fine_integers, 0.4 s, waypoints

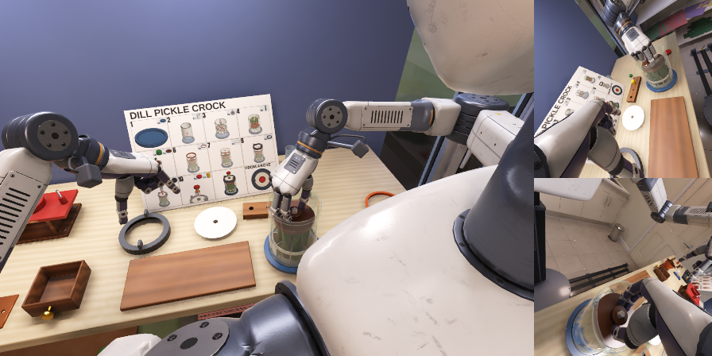R 409 -21 146, -1 -1 -100, -31 95 0, 31, tips 14 20 124, 23 67 125, 5 65 125, -10 43 56, -22 42 51. L 487 264 217, 1 0 -100, -38 92 0, 71, tips 16 12 123, 15 -105 124, 6 -44 74, -10 -40 66, -21 -39 60. Base. Camera 2 203 621, 72 -29 -63, -39 -92 -2
40945,-2144,14641,4969,-30886,104,3099,1375,1992,12422,2289,6674,12542,485,6509,12521,-1015,4343,5576,-2200,4165,5063,48742,26421,21674,-6135,30741,-45,7140,1553,1183,12278,1548,-10533,12386,636,-4379,7422,-986,-3999,6617,-2131,-3893,5981,0,0,0

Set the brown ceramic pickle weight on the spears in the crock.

40920,-2074,15036,4826,-30870,-73,3723,1474,2233,12402,2396,7379,12538,635,7427,12520,-1006,4045,6400,-2159,4000,5773,48766,26409,21723,-6137,30741,-47,7131,1557,1186,12277,1611,-10578,12395,637,-4305,7351,-989,-3997,6622,-2108,-3902,5985,-15,-77,-8
